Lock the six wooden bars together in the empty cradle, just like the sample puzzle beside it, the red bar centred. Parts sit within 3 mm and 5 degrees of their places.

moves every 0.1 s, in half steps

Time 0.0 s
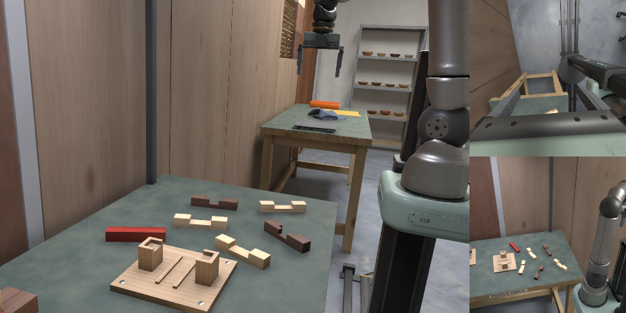C515 R568510550500600500595500468110e616437475

hold
B505500500
B519500500
B534500500
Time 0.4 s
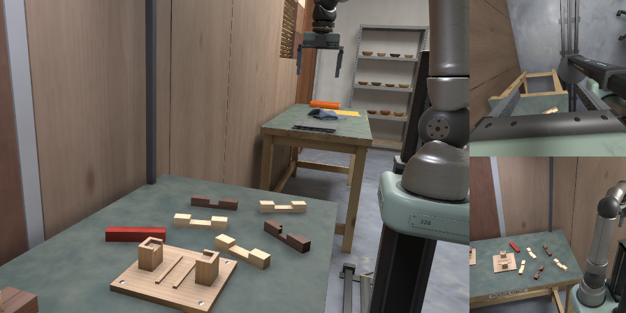C515 R567510546500600500595500468110e615437472

B543500500
B543500500
B533500500
B516500500
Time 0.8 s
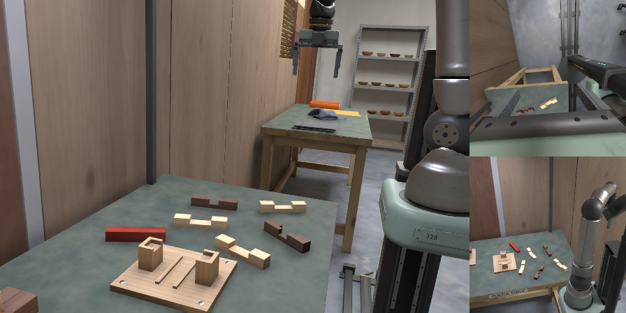C515 R561509529500600500595500468110e609437455

hold
hold
hold
hold
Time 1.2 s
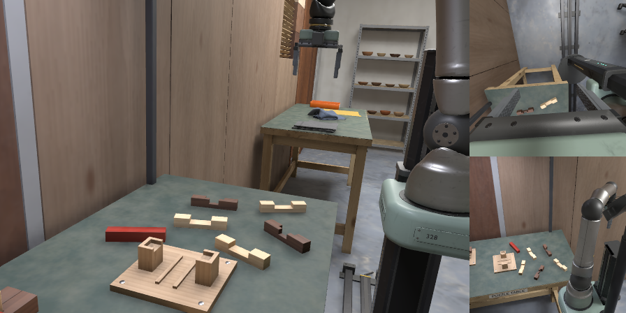C515 R561510530500600500595500468110e609437455

hold
hold
R489508486500502500460
R477520473500506500460
R460534454500514500460
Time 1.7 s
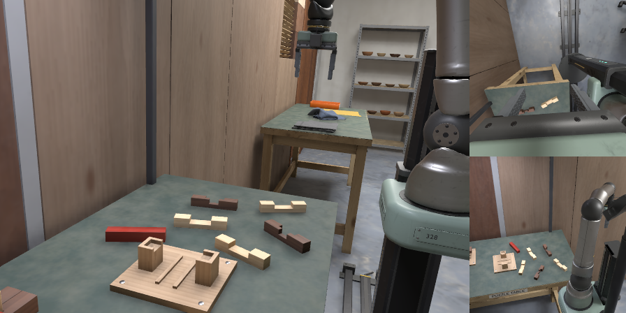C515 R559512527500600500594500466072e609437454

R447546438500520500472
R437552429500524500500
R434554425500528500500
R434554423500532500500
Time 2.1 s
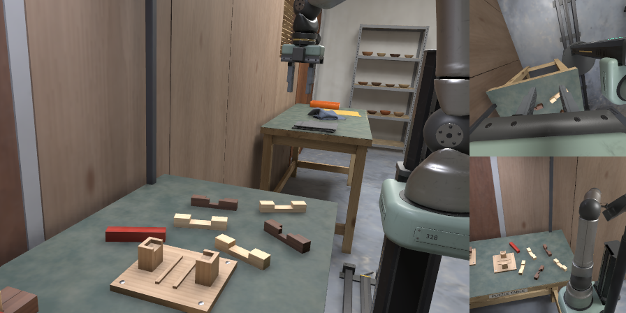C515 R546523512500600500586500450044e607437452

R434554423500534502500
R434556425500536502500
R434556425500538500500
R434554423498538500500
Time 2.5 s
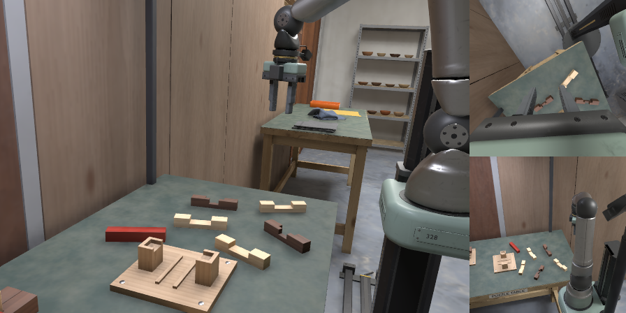C515 R531535495500600501570500428044e601438452

R434554423498540500500
R434556425500540500500
R434556425500540502500e446516505
R434554425500540502500
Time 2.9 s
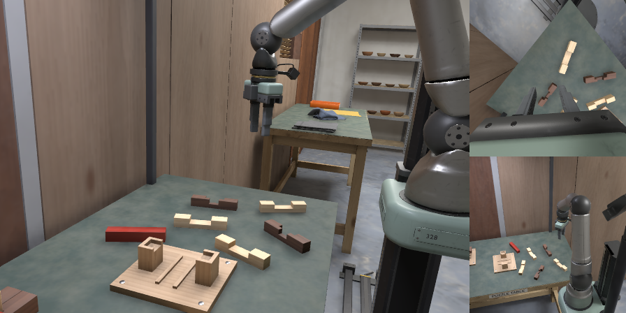C515 R517547478500600500545500411044e589441452

R434554427500538502500
R432556423500536500500
R436556425500536500500
R434558425500532502500
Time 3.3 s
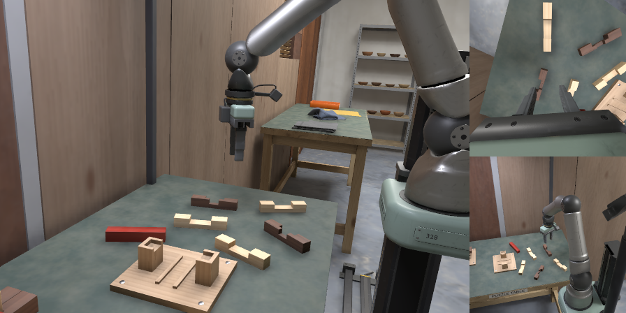C515 R502560462501600500518500402044e574448449

R436558427498530502500
R439556429498526500500
R445550437500520500500
R458540452500514502500
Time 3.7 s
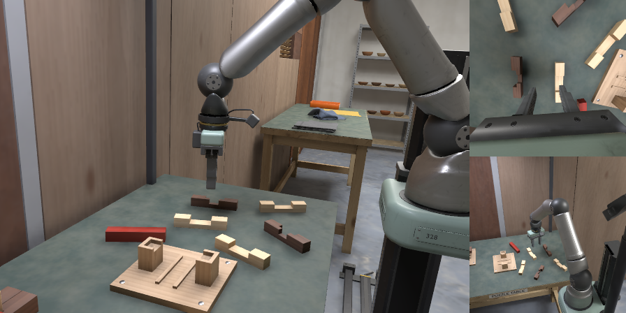C515 R489572446501600500499500400044e559457443

R475528469500508502500
R487514487
R496504496500502500500
hold
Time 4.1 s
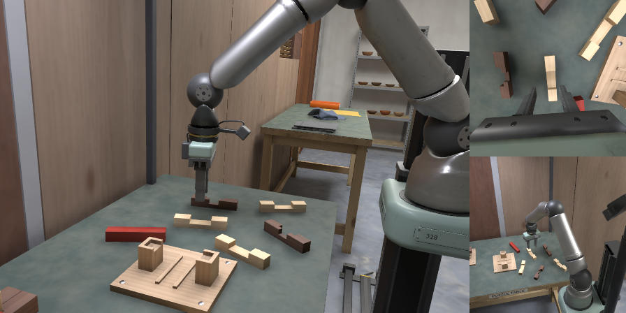C515 R485576442500600500494500400044e555460440

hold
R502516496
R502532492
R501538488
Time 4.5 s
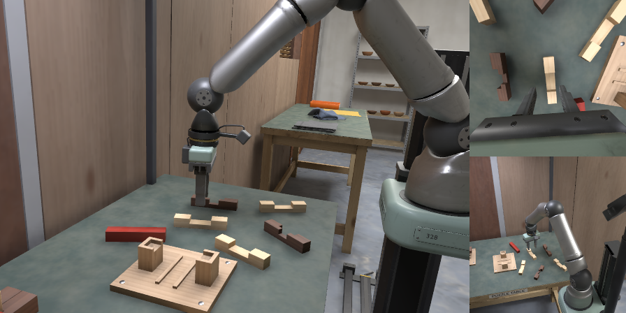C515 R485580441500600500494500400044e554462440

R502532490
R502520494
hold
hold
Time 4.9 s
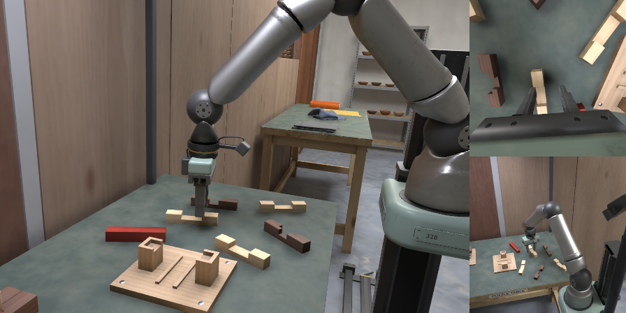C515 R485584440500600500494500400044e552464439

hold
hold
R490500510
R477498521
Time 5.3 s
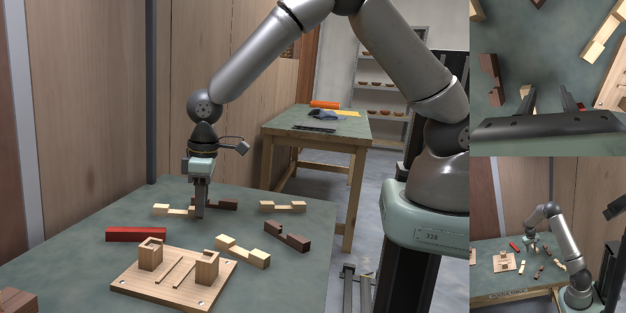C515 R485584440500600500494500400044e551464440

R463498532498498502500
R458500538
R464502534
R473502523
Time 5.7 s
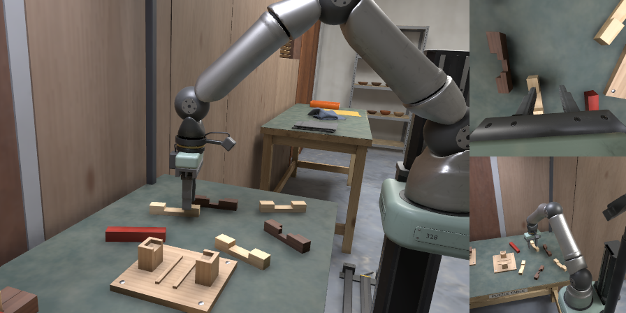C515 R477584448499600499495499400044e547468444

R487500513
R496502504
hold
hold
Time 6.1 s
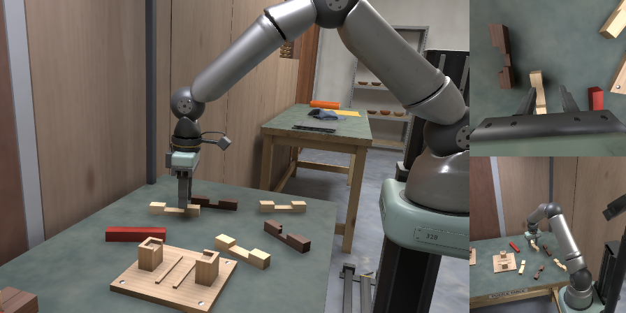C515 R475584449499600499495499400044e546470445

R486498511500498500500e495508512
R473498523e487518519
R469502529502498500500e485522517
R473502523502498500500e485520513
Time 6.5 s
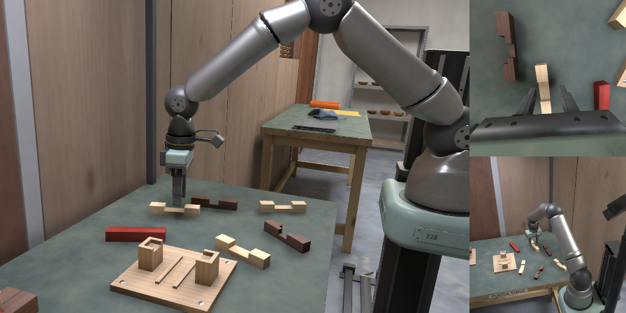C515 R470584453499600500497500400044e544473447

R485502513e490512506
Re498504502
hold
hold
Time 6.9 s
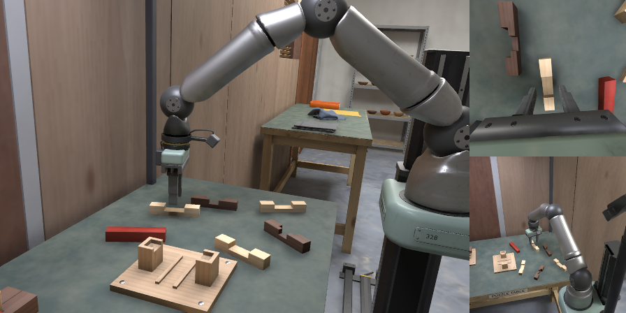C515 R468584455500600500497500400044e543475448

R500516500
R500534500
R500540500
R500534500
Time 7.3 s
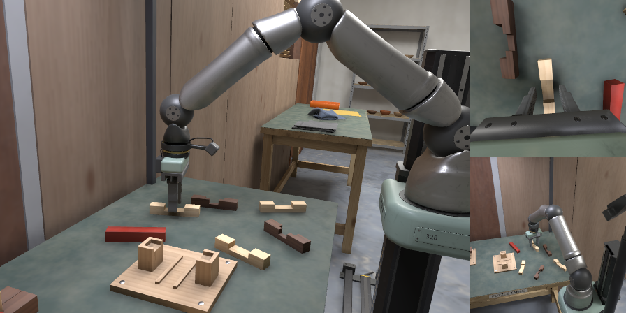C515 R468590455500600500497500400044e541477448

R500522500
hold
hold
hold
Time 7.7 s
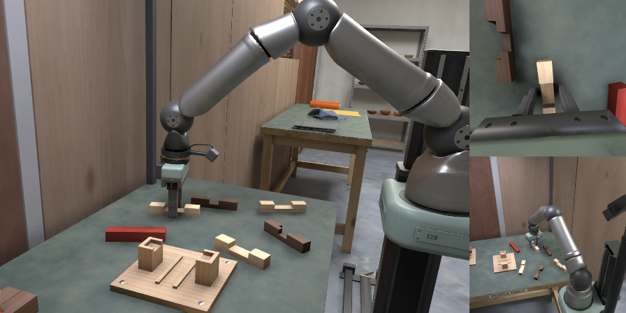C515 R468593455500600500497500400044e540479448

R500500500500500500460
R500500500500500500460
R500500500500500500460
R500500500500500500490
R500500500500500500490
R500500500500500500490
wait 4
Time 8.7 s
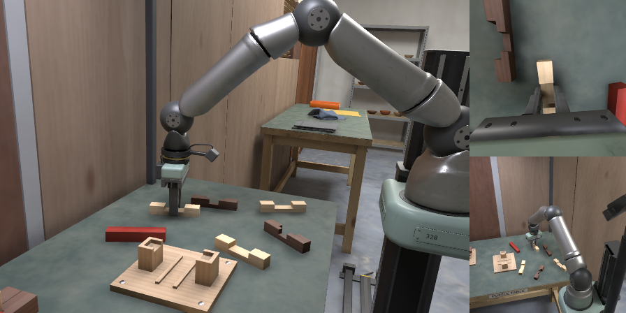C515 R468593455500600500497500400022e540479448

R502486490
R505470476500502500500
R509462445500506500500
R514460415500510500500
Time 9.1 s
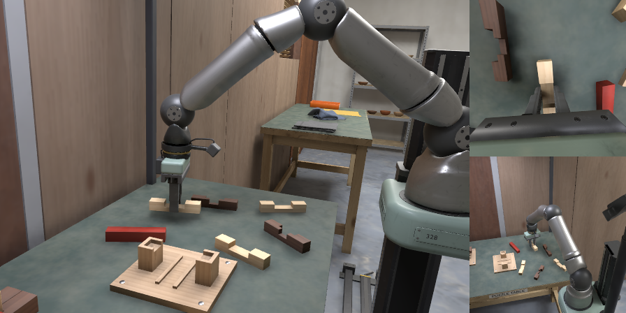C515 R469588449499600500495500400022e542475445

R517460395500512500500
R519462391500514498500
R519464389500516498500
R521466387500516500500
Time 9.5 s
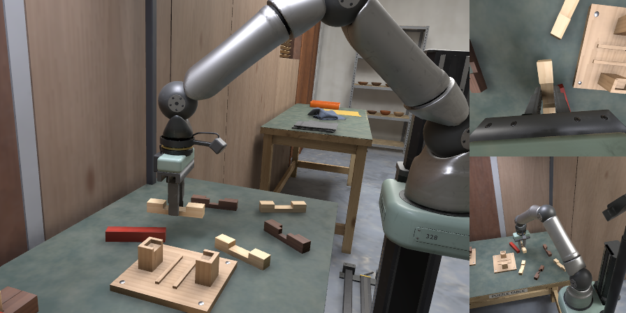C515 R473579425500600500484500401022e548469432

R521468387500516500500
R519472389498516500500
R517480391498514500500
R517488399500512500500
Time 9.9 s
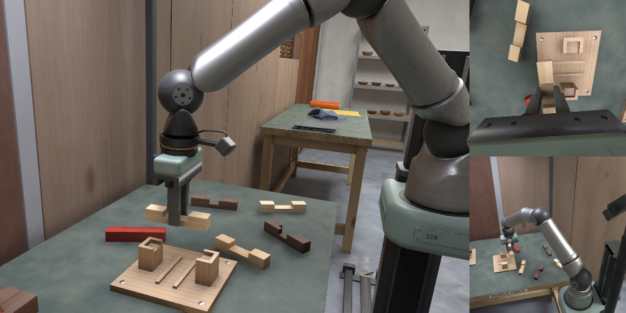C515 R478573401499600500473500404022e553467419

R513500427500508500500
R508510456500504500500
R503510480
hold
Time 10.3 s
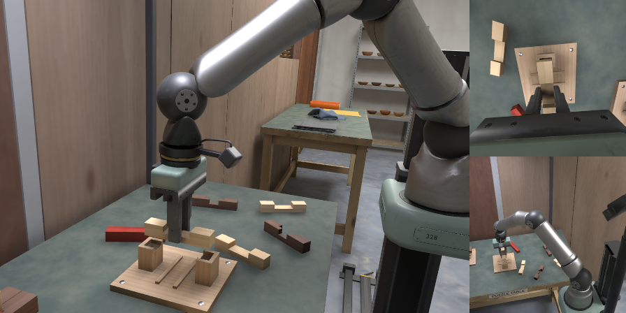C515 R480574389500600500469500405022e553468413

hold
hold
R500512500
R500524502500502500500
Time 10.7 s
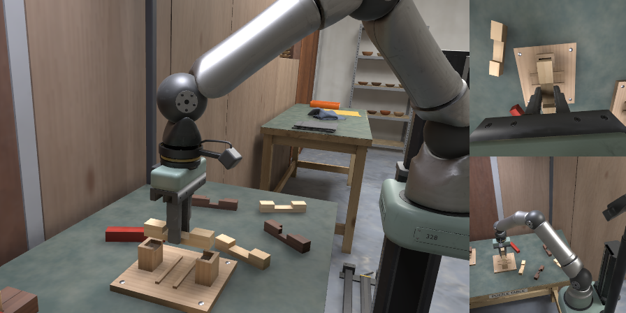C515 R480575389500600500469500405022e553469413

R500524502
R500518500
R500516500
R500514500
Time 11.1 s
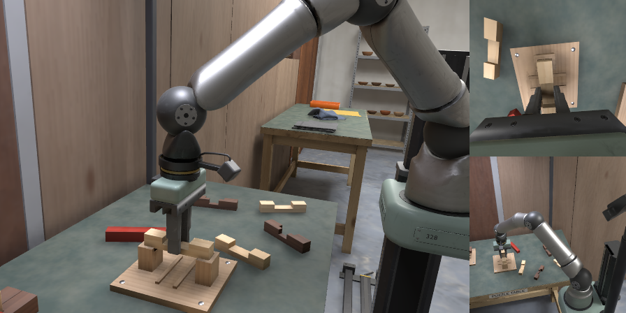C515 R480580389500600500468500405022e551471412

R500508500
hold
hold
R500500500500500500522
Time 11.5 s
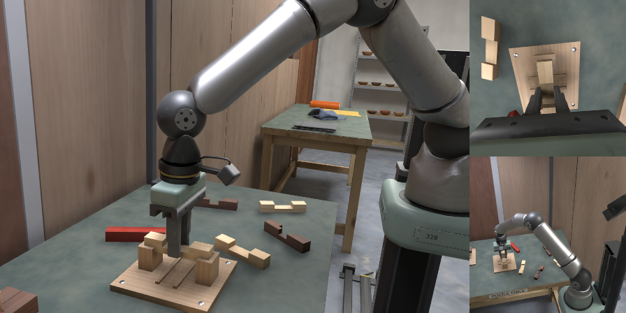C515 R480581389500600500468500405022e551471412

hold
hold
hold
R500498500
R500484500
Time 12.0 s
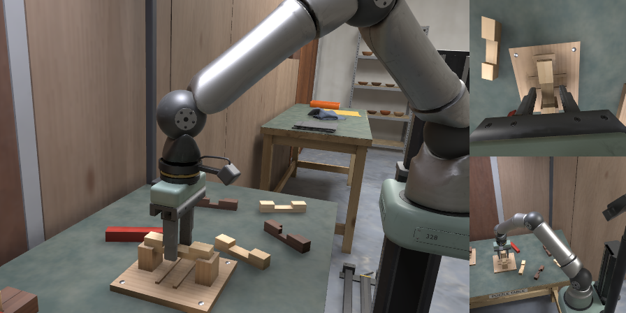C515 R480580389500600500468500405044e551471412

R502468504
R511452516495504488500
R522450531491512474500
R535474552484520461500e479502561
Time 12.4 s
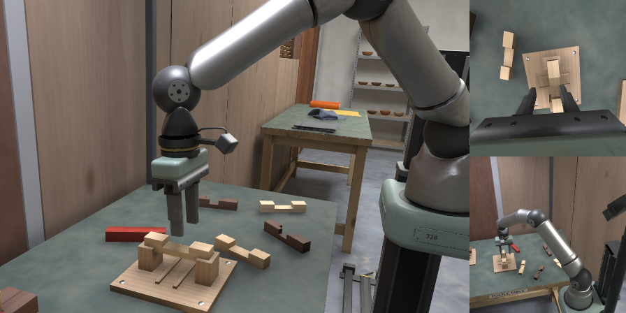C515 R483571394512599495462500407044e552468416

R547502568478524451500
R548522574471526447500
R545532568469526447500
R541536562470524453500
